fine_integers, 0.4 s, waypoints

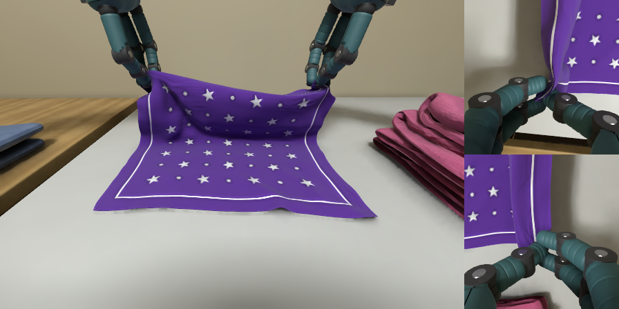R 514 -139 122, 6 21 -98, 100 0 7, 0, tips 0 -3 143, 12 3 146, -12 2 147. L 527 141 122, 9 -15 -98, -100 -2 -9, 0, tips 0 8 144, 12 -3 147, -12 -2 146. Base. Head 0 31. Camera 191 0 178, 85 0 -52, 0 -100 0
51397,-13887,12198,-21334,-21409,-2987,0,0,-282,14337,1152,345,14604,-1152,214,14664,52733,14127,12157,21931,-21697,2611,0,0,765,14401,1152,-271,14674,-1152,-238,14612,0,0,0,12,5489

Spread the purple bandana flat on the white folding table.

49593,-13901,10029,-21568,-21665,-3431,0,0,2180,12706,1152,-1824,13342,-1152,-2065,13274,50960,14147,10011,22179,-21867,3133,0,0,-1879,12743,1151,2119,13289,-1151,1889,13356,10,-20,0,12,5483
